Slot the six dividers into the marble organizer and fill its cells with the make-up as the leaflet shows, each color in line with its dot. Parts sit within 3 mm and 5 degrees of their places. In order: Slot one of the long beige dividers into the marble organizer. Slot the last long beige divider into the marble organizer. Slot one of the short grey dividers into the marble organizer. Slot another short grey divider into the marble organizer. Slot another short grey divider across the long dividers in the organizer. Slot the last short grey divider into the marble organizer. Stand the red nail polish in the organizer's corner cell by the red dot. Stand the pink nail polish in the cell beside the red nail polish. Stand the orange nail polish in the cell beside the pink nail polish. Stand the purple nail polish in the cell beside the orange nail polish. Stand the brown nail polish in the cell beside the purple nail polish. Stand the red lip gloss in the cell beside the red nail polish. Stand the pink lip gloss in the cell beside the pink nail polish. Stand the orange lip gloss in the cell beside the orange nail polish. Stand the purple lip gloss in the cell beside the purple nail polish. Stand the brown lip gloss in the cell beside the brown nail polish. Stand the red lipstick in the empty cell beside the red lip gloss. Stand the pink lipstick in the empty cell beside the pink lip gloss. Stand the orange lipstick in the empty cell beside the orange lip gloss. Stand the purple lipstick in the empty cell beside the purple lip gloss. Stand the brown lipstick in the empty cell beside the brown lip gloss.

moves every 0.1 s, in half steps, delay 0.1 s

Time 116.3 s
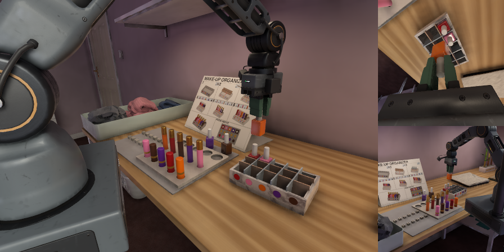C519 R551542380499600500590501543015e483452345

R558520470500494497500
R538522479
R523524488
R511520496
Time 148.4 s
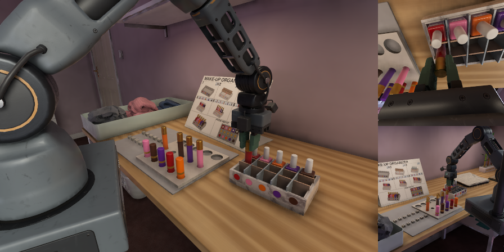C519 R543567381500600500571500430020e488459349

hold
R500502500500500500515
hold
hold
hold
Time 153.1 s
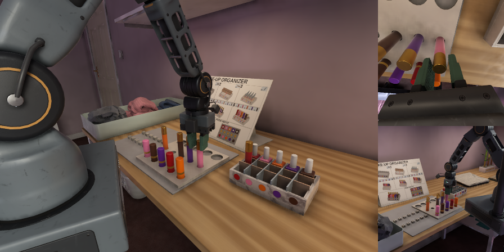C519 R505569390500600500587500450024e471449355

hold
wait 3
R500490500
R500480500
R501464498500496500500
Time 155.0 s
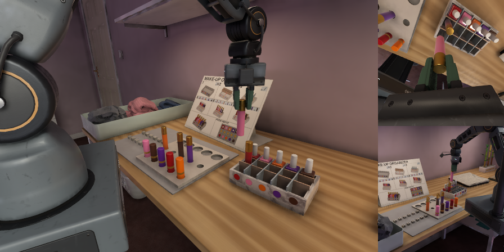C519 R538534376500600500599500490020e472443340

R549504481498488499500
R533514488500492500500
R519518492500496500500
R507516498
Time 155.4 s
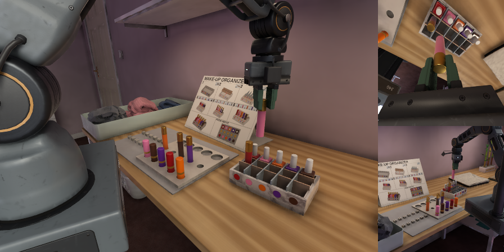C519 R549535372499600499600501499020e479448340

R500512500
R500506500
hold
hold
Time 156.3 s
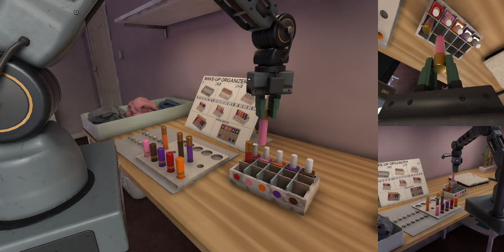C519 R550541372500600499600500500020e482449340

R500572500
R500576500
R500572500
R500564500
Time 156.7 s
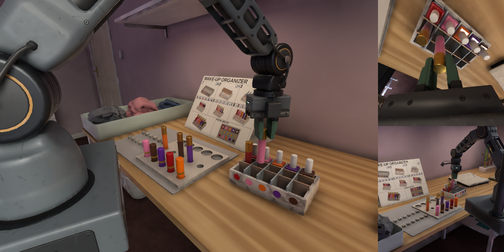C519 R550557372500600499600500500020e487455343

R500548500
R500532500
R498518499
R500512500
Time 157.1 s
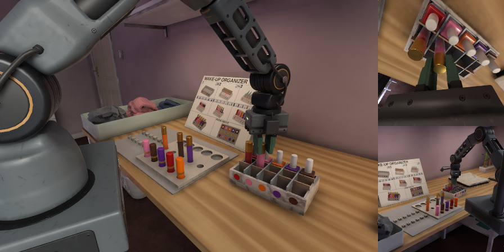C519 R550566372500600499600500500020e491460345

hold
R500502500
hold
hold
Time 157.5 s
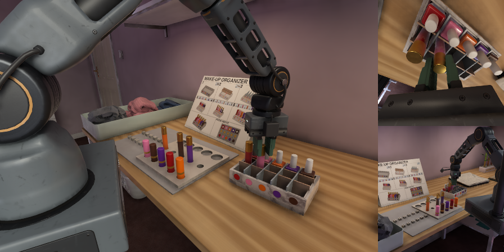C519 R550567372500600499600500500020e491460345

R500500500500500500515
hold
hold
hold
hold
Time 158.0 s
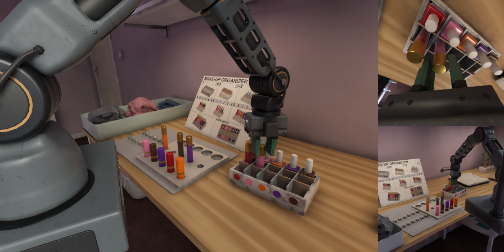C519 R549567372500600499600500500033e491460345

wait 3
R500492500
R500480500
R497468500
R495462503
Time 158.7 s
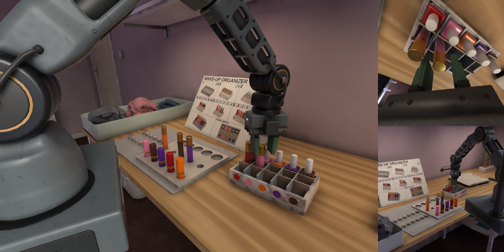C519 R550565372500600499600500500035e491459345

R480464515
R463470527
R443478542
R429482550
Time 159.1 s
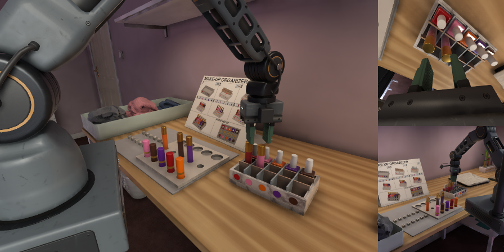C519 R545558375500600499600500500035e486455345

R417486559
R411488562
R409492565
R410494566
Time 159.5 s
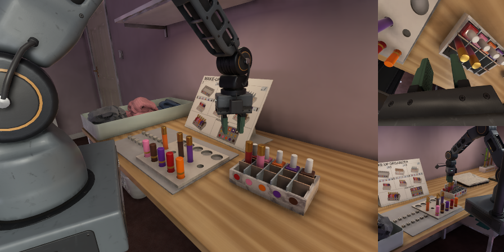C519 R529554387500600499600500500035e476449349

R409496565
R410496564
R410494564
R409496565
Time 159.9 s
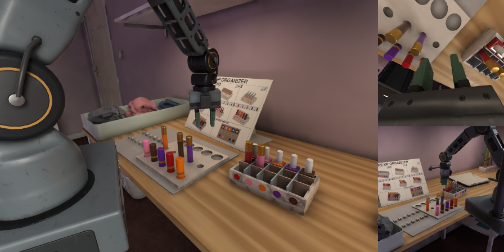C519 R509553401501600499600499500035e467446354

R409498565
R410500566
R414504562
R421510557
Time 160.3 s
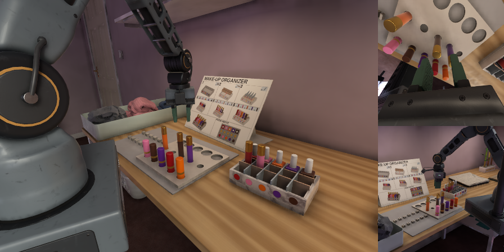C519 R490553415501600499600499500035e458446359

R434514547
R449518538
R467522525
R480524515
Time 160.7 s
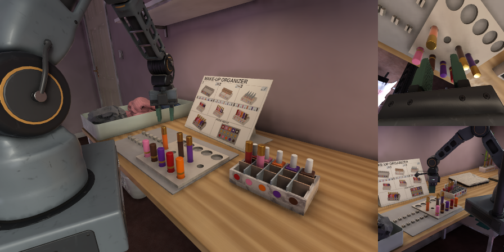C519 R476555425501600499600499500035e453449365

R492522507
R499514502
hold
R501502498
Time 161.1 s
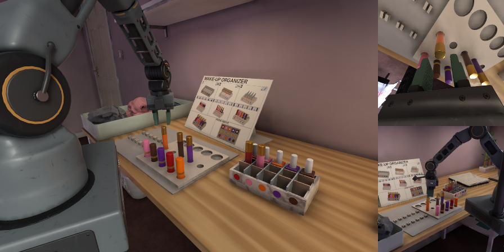C519 R473560427500600499600500500035e453451368

hold
hold
R500510500
R500522500
R500532500
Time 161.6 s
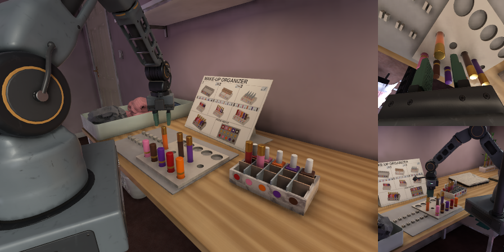C519 R473561427500600500600500500035e453451369

R500534500
R500530500
R500520500
hold
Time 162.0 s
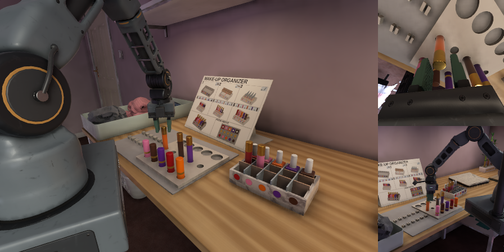C519 R473568427500600499600500500035e454455372

hold
hold
R500500500500500500465
hold
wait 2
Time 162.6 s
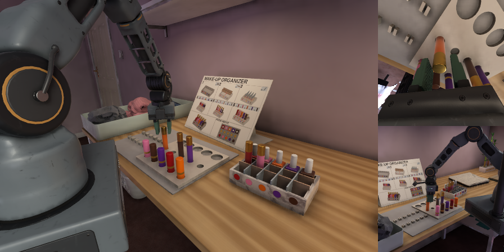C519 R473569427500600499600500500035e454455373

hold
hold
hold
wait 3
R500490500
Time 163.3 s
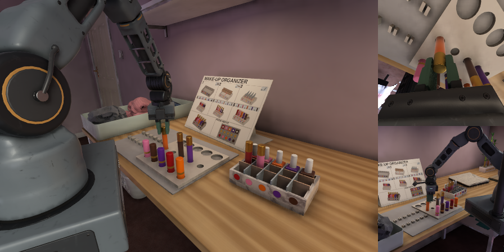C519 R473569427500600499600500500020e454455373

R500480500
R500462500
R500448500
R501432498
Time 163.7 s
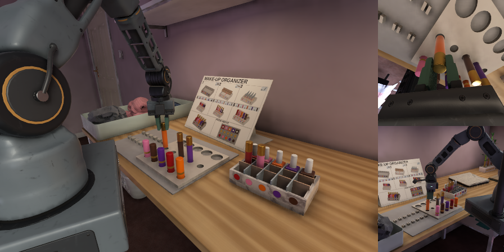C519 R473563427500600500600500500020e453453371

R507422495
R520422485
R537428473
R555440460
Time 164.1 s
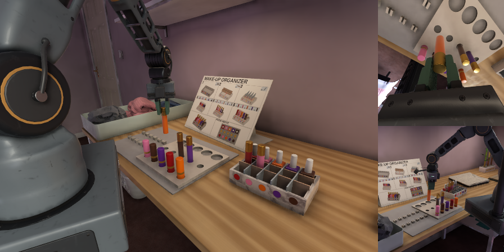C519 R476547425500600500600500500020e452446363

R571448447
R582462440
R584472437
R587480437
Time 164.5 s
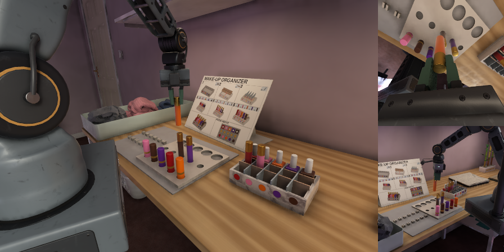C519 R491537414500600500600500500020e454441353

R587484437
R588488435
R588492435
R588492435
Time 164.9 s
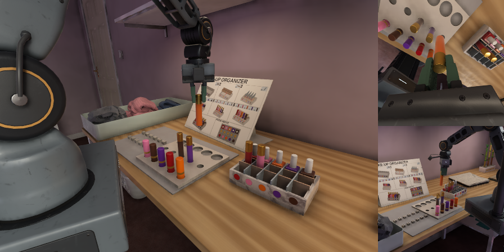C519 R510534400500600500600500500020e460440346

R588492435
R588492435
R588492435
R588494435
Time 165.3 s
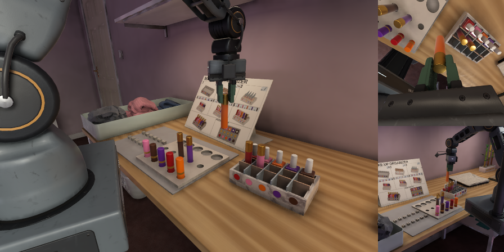C519 R528532386500600499600500500020e466441342

R588496435
R583500439
R577504444
R563510453
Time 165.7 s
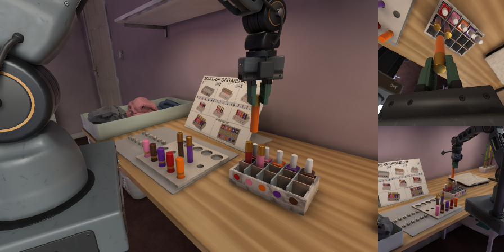C519 R546531372500600499600500500020e476445339

R549516465
R533520478
R520522485
R508518493
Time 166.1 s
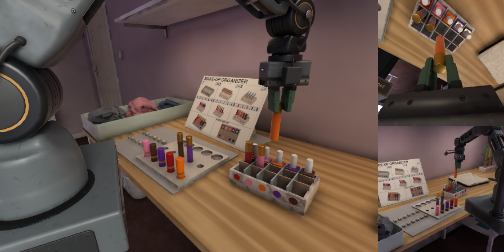C519 R555534365500600499600500500020e483449338

R503512500
R500506500
hold
hold
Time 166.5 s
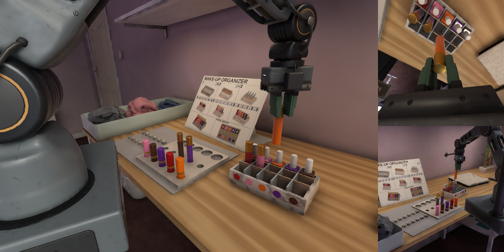C519 R556537365500600499600500500020e484451338

R500500500
R500502500
R500512500
R500526500
R500544500
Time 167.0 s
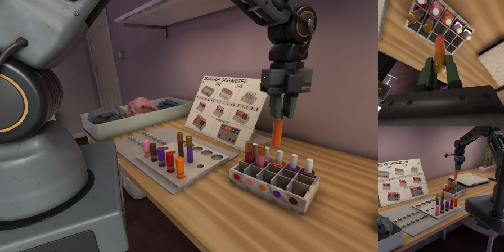C519 R556539365500600499600500500020e485451338

R500560500
R500570500
R500576500
R500574500
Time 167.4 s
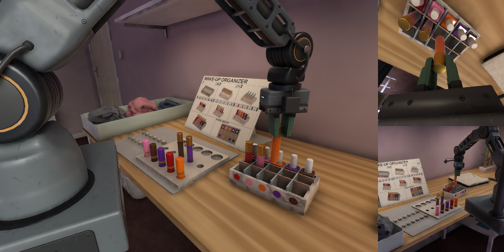C519 R556552365500600499600500500020e489455339

R500564500
R500548500
R498532499
R498520499
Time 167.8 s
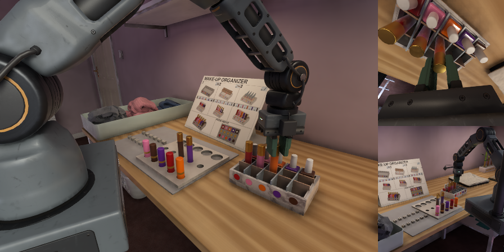C519 R556565365500600499600500500020e494461341

R500512500
hold
hold
R500500500
hold
R500500500500500500515
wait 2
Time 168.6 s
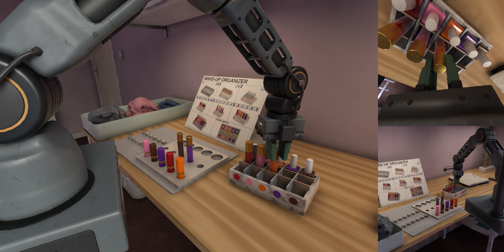C519 R556567365500600499600500500020e495462342

hold
hold
hold
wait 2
R500492500
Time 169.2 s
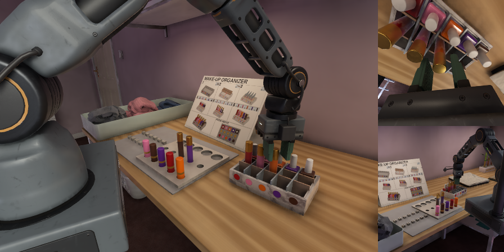C519 R556567365500600499600500500035e495462342

R500482500
R499468502
R495462503
R481462511
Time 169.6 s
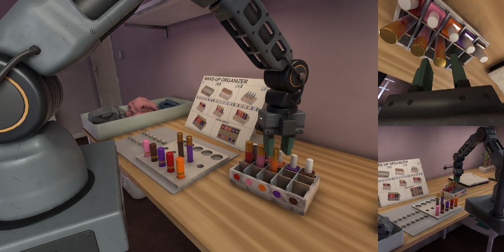C519 R556562365500600499600500500035e493461341

R462470521
R442476533
R428480542
R416484550
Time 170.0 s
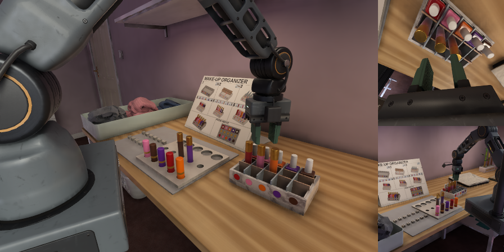C519 R547556370500600499600500500035e487454342

R409488552
R406490553
R405492554
R406496555
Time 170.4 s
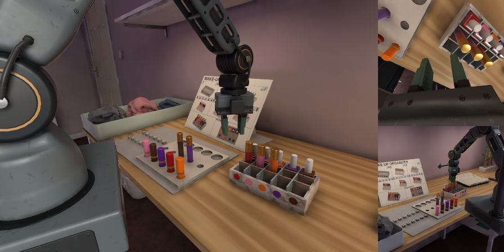C519 R528553381501600499600499500035e476447345

R406500555
R412504552
R418508547
R435514540
